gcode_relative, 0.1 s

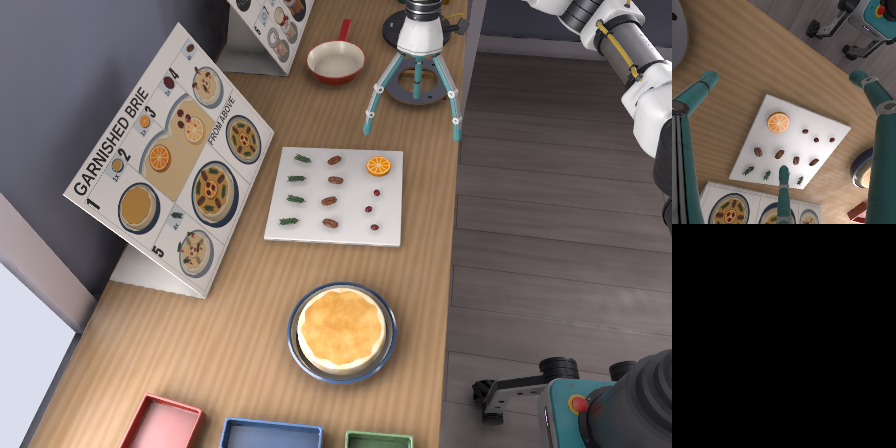R 490 -432 112, 1 20 -98, 9 98 20, 175, tips 0 -96 200, 83 48 200, -83 48 200. Camera 548 341 841, 8 -58 -81, -100 -8 -5

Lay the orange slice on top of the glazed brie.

G91 G1 X10.8 Y5.8 Z-0.5 A-1.6 B0.0 C0.8 S174.9
